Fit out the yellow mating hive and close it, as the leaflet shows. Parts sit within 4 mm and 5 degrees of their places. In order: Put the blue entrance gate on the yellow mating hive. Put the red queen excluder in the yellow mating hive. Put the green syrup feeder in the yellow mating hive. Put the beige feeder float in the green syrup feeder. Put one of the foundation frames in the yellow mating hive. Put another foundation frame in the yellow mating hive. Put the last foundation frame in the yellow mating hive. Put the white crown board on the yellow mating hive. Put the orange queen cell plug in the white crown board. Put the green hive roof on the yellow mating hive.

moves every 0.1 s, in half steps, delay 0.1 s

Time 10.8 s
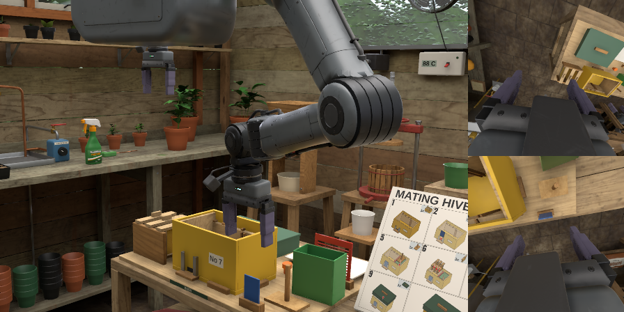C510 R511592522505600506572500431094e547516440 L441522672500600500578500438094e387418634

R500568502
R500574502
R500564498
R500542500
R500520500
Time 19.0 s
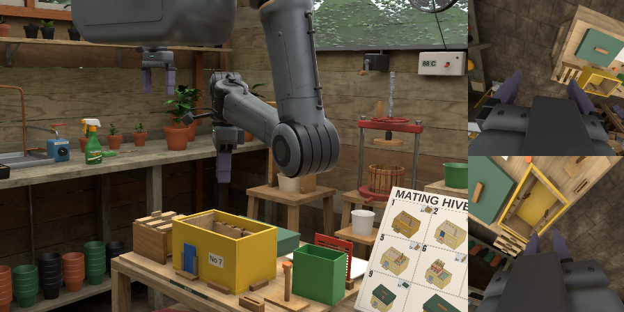C510 R502567558497600508506508400030e532533471 L441522672500600500578500438094e387418634

R611524508496536502500
R609532508496536500500
R607538508496536498500
R607544508494538498500
R603548508494538496500
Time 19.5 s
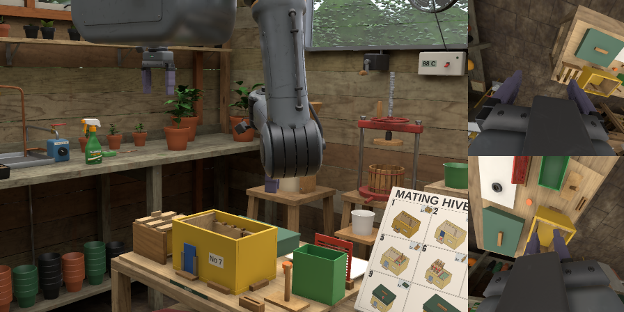C510 R531575559497600504471503404030e525534470 L441522672500600500578500438094e387418634

R599552509496536496500
R599558509496536496500
R593564509496536496500
R589568509496536498500
R571566507498532498500
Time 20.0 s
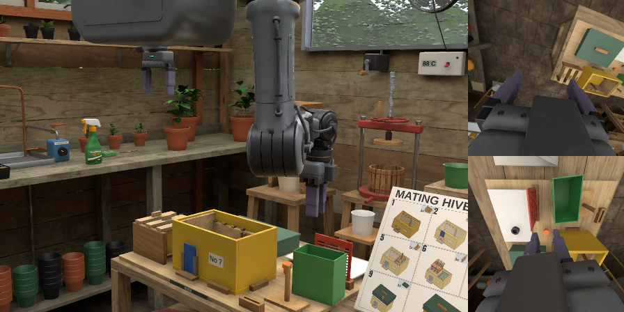C510 R557592561499600500440500420030e520536482 L441522672500600500578500438094e387418634

R548558504500526498500
R526542502500516500500
hold
hold
R500500500500500498500
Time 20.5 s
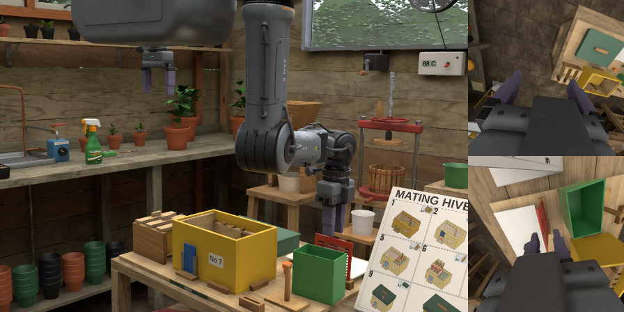C510 R564600562499600500430500428030e517536489 L441522673500600500578500438094e387418634

hold
hold
hold
R500518502
R500536504
R498540504
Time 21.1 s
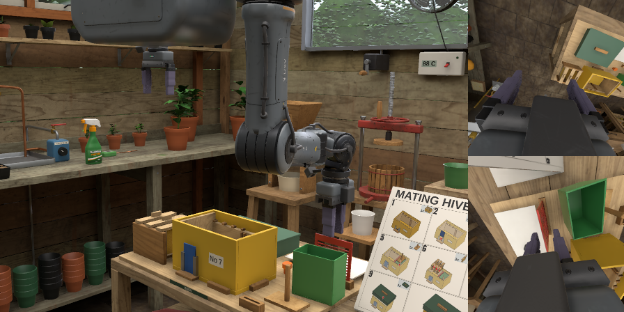C510 R564603562500600500430500428030e515536491 L441522672500600500578500438094e387418634

R500536502500500500470
R500524500
R500512500
hold
hold
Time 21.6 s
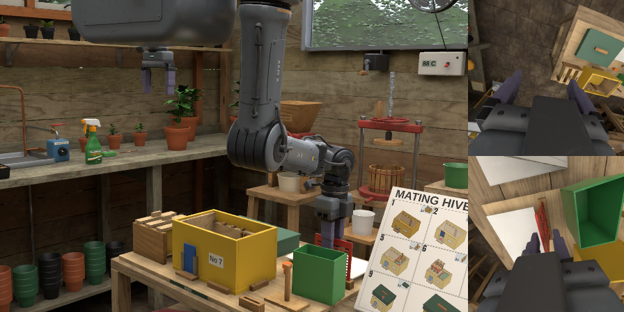C510 R564610563500600500430500428016e513535494 L441522673500600500578500438094e387418634

hold
hold
hold
hold
R500472500
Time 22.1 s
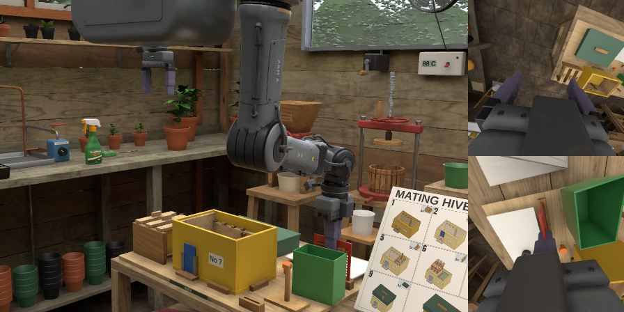C510 R564610563500600500430500428003e513535494 L441522673500600500578500438094e387418634

R500444500500496500500
R498430500502484500500
R492426501502470502500
R484426503502464502500
R478428506504462500500
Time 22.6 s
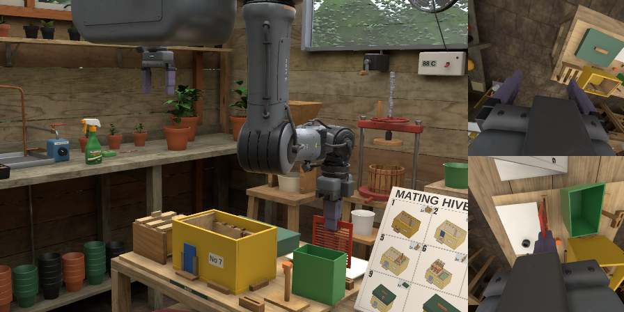C510 R563594563500600501443501418003e520536485 L441522672500600500578500438094e387418634

R468432504506462500500
R460436505506462502500
R452442508506462502500
R447448510506462500500
R438456509506462498500
